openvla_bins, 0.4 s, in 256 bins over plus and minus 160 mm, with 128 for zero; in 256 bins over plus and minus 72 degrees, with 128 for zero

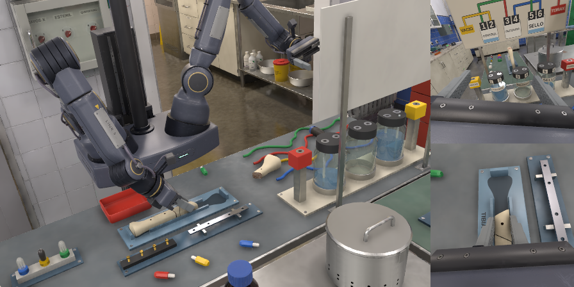R -82 173 1203, 63 46 62, 51 36 -78, 27. L 353 -284 1408, 48 44 -76, -83 52 -22, 110. Base. Camera 741, -9 -88 -47

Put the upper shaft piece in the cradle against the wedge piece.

128 128 128 128 128 128 107 128 128 128 128 128 128 255 128 128 128
